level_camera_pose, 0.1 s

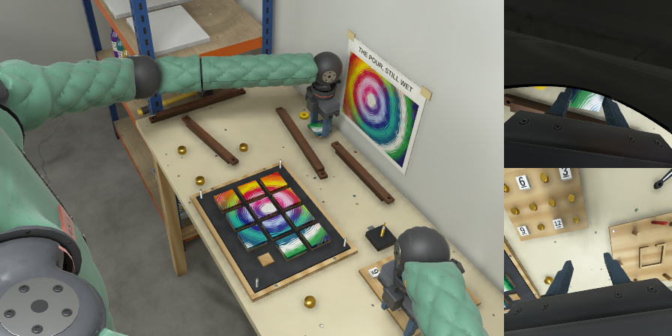R 277 916 522, 0 100 0, 47 0 -88, 57. L 195 1005 1205, 0 100 0, 46 0 -89, 53. Base. Camera 1029, -1 70 72, 100 1 0
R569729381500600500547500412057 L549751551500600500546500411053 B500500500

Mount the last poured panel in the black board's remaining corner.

L548743549500600500541500409043
